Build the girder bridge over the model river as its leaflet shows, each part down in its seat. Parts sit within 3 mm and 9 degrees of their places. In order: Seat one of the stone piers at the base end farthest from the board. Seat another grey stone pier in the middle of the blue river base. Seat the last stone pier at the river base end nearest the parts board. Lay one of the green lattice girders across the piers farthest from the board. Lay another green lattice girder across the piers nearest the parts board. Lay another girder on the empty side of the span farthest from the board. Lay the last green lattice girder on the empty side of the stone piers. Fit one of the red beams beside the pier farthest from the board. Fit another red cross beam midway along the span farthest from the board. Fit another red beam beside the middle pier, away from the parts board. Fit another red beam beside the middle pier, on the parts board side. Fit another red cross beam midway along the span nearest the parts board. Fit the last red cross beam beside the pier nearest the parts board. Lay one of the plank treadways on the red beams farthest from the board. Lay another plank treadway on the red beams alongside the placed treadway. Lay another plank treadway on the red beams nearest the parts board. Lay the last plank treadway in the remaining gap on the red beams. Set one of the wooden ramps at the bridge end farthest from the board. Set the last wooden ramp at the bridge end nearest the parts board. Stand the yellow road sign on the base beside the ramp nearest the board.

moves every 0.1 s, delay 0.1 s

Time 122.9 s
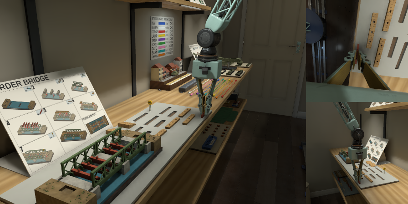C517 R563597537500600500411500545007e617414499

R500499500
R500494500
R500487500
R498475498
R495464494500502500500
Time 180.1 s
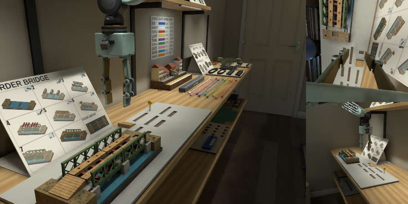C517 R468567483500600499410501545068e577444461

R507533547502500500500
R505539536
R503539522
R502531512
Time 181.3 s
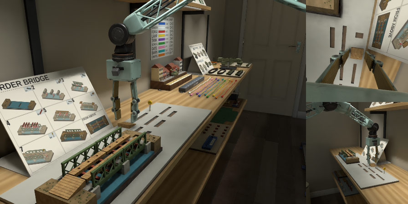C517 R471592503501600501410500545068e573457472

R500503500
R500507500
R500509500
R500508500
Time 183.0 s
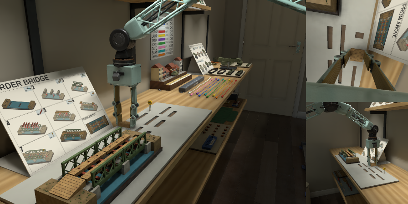C517 R472595503500600501411499545057e573458472

R501467496
R503458488
R505456478
R509461465
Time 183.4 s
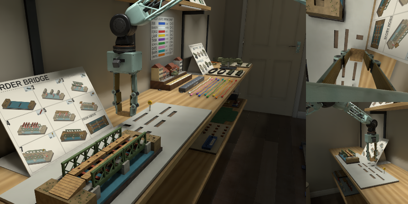C517 R472581500499600501411499545057e576450470

R512468455
R514480447499500498500
R515488443
R514496441
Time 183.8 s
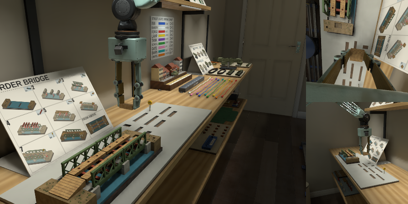C517 R479569477499600501411498545057e583431455

R515500441
R514503444
R513506448
R511509459
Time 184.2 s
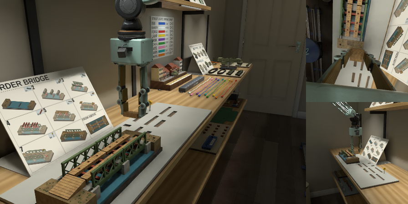C517 R485569453499600502411499545057e586424442

R508514471
R504518485
R501519495
R500516500
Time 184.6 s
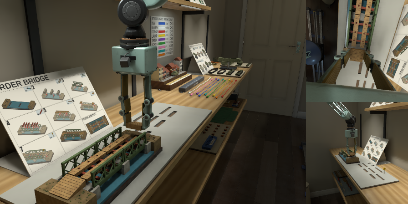C517 R487575445500600501411500545057e586425437

R500510501
R500505500
R500503500
hold
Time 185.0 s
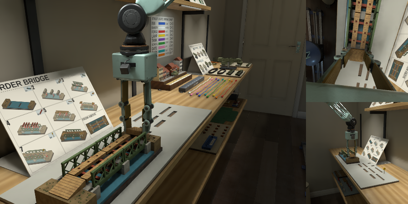C517 R487580445500600500411500545057e584428438

hold
hold
R500501500
R500503500
R500505500500500501500
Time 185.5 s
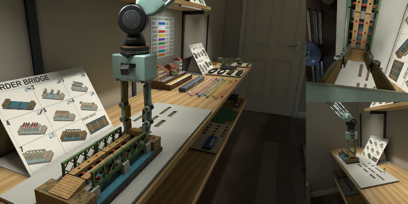C517 R487580445500600500411500545057e583428438

R500506500
R500506500
R500506500
R500505500
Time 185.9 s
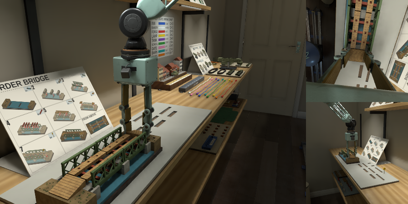C517 R487583445499600500411499545057e583429438

R500504500
hold
hold
R500501500500500500510
R500501500499500500508
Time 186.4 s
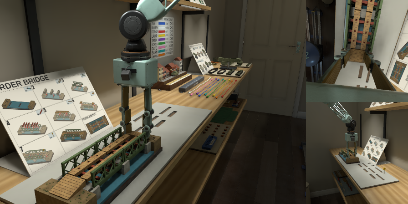C517 R487584445500600500411499545057e583429438

hold
R500500500500500500500
R500498500
R500494500
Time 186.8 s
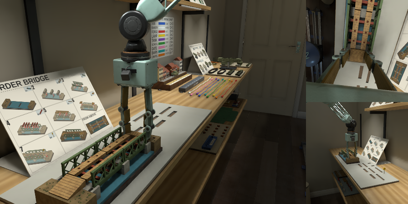C517 R487584445500600500411500545065e582429438

R500488500
R500478500
R500471501500501500500
R501473509500504500500
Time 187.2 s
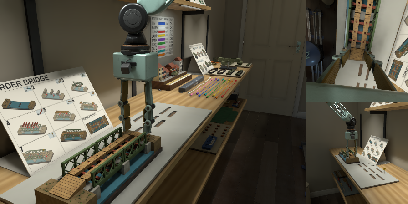C517 R487575445499600500411499545065e586425438

R502482519500508499500
R503489535499514499500
R504491547499519500489
R506494557500522500500
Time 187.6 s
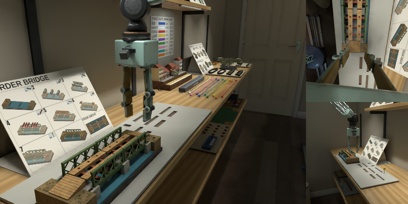C517 R488569458499600500421500562065e588422446

R506497561500524499478
R506499562500526499500
R506499563501526500484
R506500562501525500500
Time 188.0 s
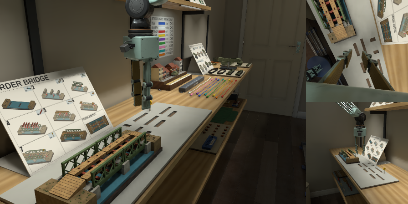C517 R491568482500600499446501584040e589424457

R505500562501525500487
R506502562501525500500
R506501561502525500500
R506501561502525500500
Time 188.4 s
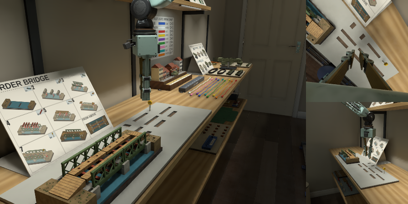C517 R493568508500600498481502598021e591428472

R506503561501525500500
R506506562501525500500
R505508561502525500500
R505515555502522500500
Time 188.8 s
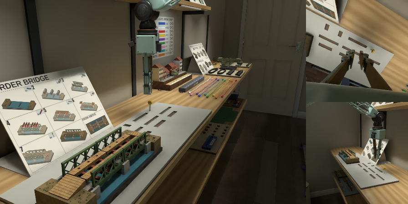C517 R495569535500600498519502598021e592435487

R505519547502519500500
R503521533502513500500
R501520519501507500500
R500515507502503501500
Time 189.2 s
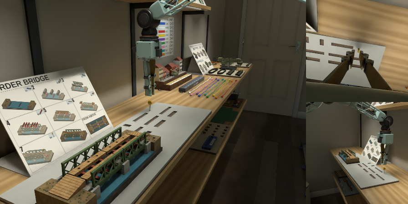C517 R497578554501600498543501590021e590448501

R500511502502501501500
R500505499
R499503500
hold
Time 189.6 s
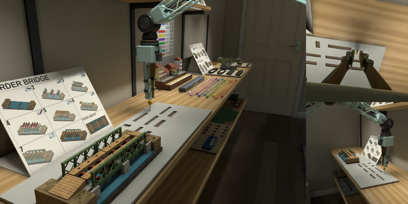C517 R497582554500600500544500590021e590449501

hold
hold
R500503499
R500507499
R500511499
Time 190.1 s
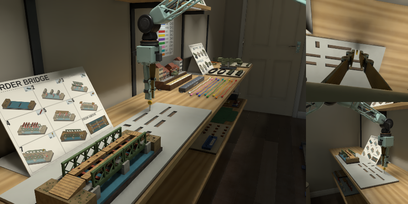C517 R497582554500600500544500590021e590449501

R500512500
R500513500
R500512500
R500508500
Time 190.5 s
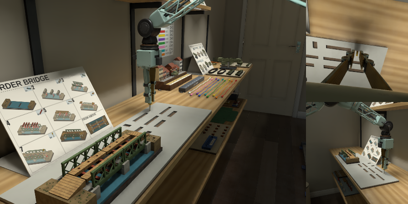C517 R497588554500600500544500590022e589452502

R500504500500500500479
hold
R500501500
hold
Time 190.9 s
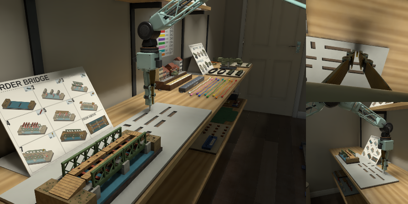C517 R497589554500600500544500590011e588452502

hold
hold
R500499500
R500494500
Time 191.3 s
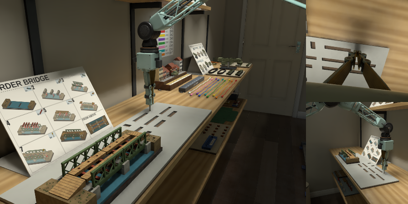C517 R497589554500600500544500590006e588452502

R500487499
R500475497
R500466492
R501460478
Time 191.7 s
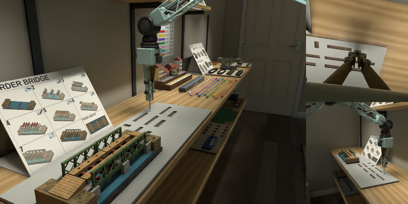C517 R497582553500600500544500590006e590449501

R502462464
R502469451
R502477443
R502486439
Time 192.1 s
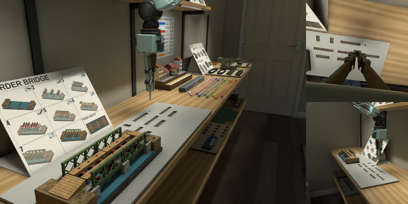C517 R498567536499600501544500590006e594434491

R502492437
R502496436
R502499436
R503500437
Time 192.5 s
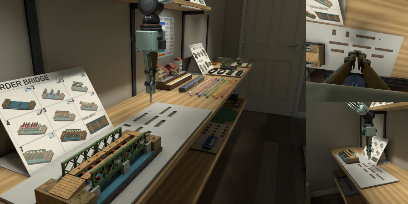C517 R499564509499600501544499590006e596422475

R503500436
R502500436
R502501436
R502502436
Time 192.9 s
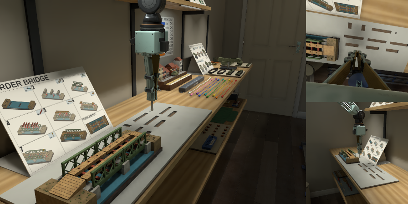C517 R500564482500600501544499590006e597416459

R502502437
R502504440
R502507446
R502508458
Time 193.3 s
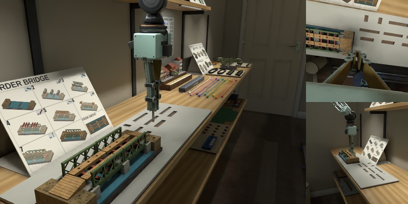C517 R501565455500600501544499590006e597412445

R501509470
R500509484
R500508493
R500505498499501500500
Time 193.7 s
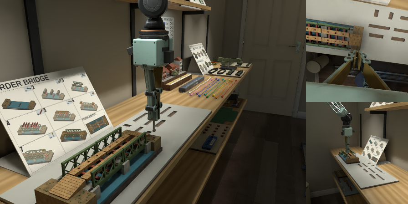C517 R502569444500600500544499590006e595413437

R500504500
hold
hold
hold
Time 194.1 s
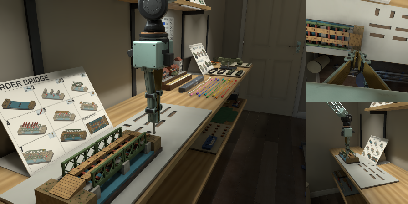C517 R502570444500600500545500589006e595413437

R499502500
R499505500
R500507500
R500506500
R500505500
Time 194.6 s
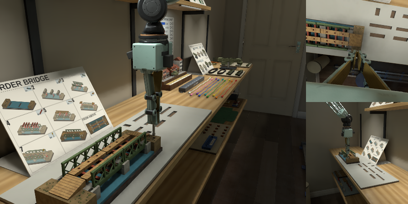C517 R502572444501600500545500589006e594415437

R500505500
R500505500
R500505500
R500505500
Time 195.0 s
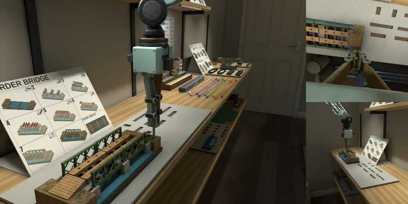C517 R502574444501600500545500589006e593416437

R500505500500500501500
hold
hold
R499500500500500500510
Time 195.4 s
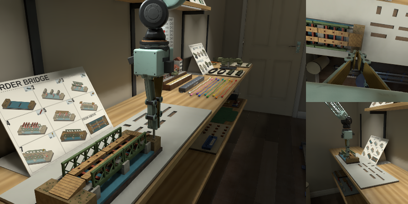C517 R502576444500600500545500589006e593416438

R500500500500500500508
hold
hold
R500499500
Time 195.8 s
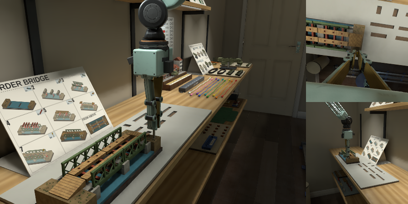C517 R502576444500600500545500589014e593416438

R500493500
R500486500
R500474500
R500464500500500500516
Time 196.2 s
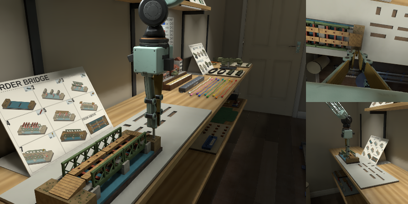C517 R502572444500600500545500589014e595413437

R506456499
R512455499500500499534
R519459498
R522466498500500499534
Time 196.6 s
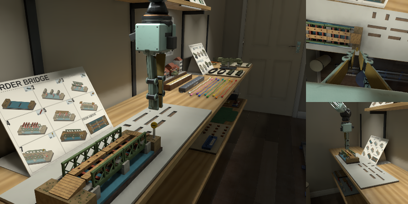C517 R504556444499600500545500589024e603405437

R521476498
R518485499
R510494499
hold
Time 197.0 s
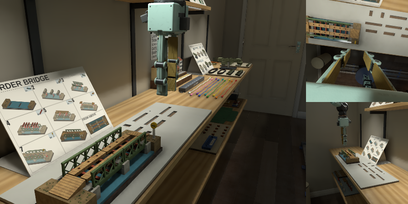C517 R514544443499600500545500589058e614395436

hold
hold
hold
hold
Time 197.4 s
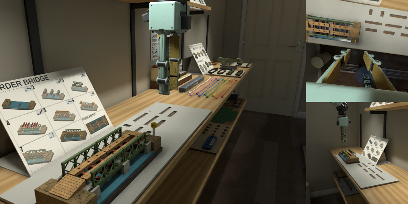C517 R514544443500600500545500589058e613396436

hold
hold
hold
hold
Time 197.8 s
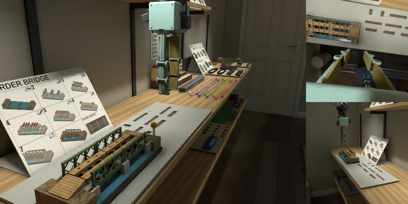C517 R514544443500600500545500589058e613396436

hold
hold
hold
hold
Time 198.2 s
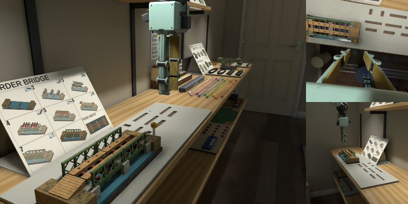C517 R514544443500600500545500589058e613396436

done
